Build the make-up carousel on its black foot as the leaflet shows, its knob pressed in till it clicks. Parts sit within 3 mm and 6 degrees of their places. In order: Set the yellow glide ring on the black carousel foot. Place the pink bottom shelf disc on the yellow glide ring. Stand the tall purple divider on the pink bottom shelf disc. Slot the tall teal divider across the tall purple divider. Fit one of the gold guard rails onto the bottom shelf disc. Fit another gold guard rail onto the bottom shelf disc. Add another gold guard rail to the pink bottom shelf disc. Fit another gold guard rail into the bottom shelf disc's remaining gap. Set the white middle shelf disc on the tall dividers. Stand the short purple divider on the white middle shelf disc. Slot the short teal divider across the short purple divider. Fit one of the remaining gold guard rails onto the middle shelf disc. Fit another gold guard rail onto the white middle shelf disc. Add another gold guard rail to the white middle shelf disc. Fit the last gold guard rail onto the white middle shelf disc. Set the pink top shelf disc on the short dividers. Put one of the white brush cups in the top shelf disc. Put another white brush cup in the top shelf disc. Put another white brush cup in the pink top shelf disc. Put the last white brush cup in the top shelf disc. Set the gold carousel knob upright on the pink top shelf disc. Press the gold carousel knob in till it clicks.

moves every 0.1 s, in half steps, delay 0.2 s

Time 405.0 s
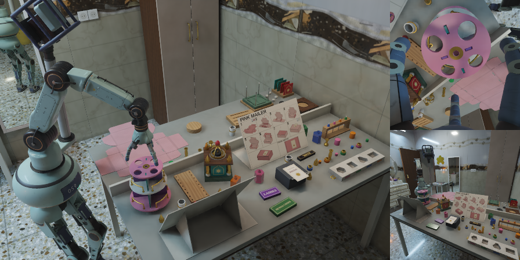C533 R434744564499600499431500572142t500418647i571541646m428541646e356647578

R588516453t500506499i491495499m509495499
R602524445501500498500t500506500i490495500m510494500
R607532440t500505500i490494500m510494500
R595552448t500506500i489494500m511494500
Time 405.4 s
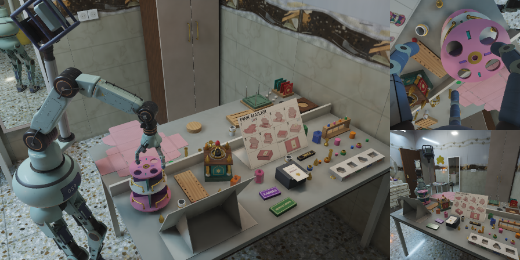C533 R447746557498600499431500572120t500432647i558533647m441534647e367656575

R579582457t500507500i490494500m510494500
R556598469500500496500t500508500i490494500m510494500
R533598482t500509500i490494500m510494500
R518590489t500509500i490494500m510494500
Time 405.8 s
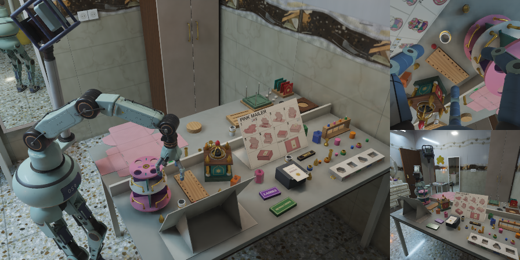C533 R468758546498600500431499572094t500439647i545526647m455526647e386679568

R507578495t500509500i489494500m511494500
R503566499t500509500i496498500m505497500
R502550501t500512500i495498500m505498500
R500532500t500512500i497498500m503498500
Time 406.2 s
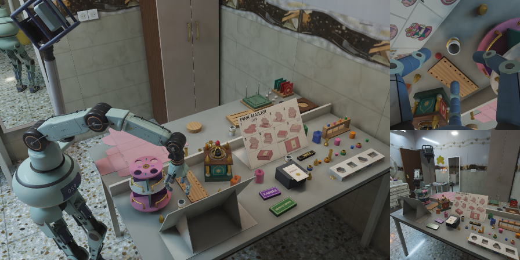C533 R473778543500600500431500572069t500451647i534519647m466519647e392692565

Rt500502500i498499500m502499500
R500502500t500504499i491495498m508495498
R500500500t500505500i499499500m501500500
Rt500508498i493496498m507496498
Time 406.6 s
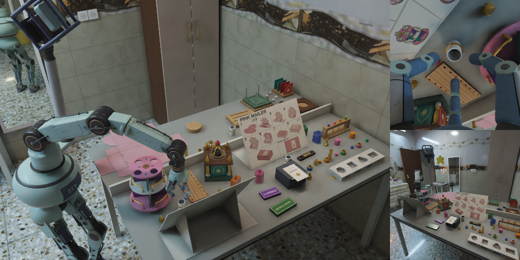C533 R473785543500600500431500572054t500463647i529517647m471517647e393695565

R502514501t500503500i503502501m497502501
R503538504
R502556505i504502501m496502501
R503560504
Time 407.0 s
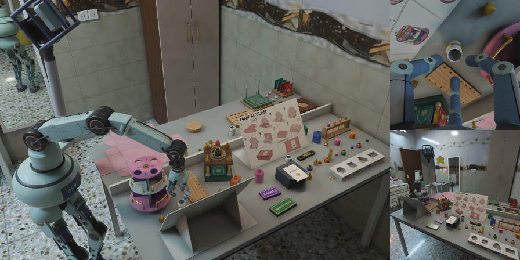C533 R473786543500600500431500572042t500468646i524514646m476514646e394696565

R503552504
R502542501
R500526500500500500500
R500510500
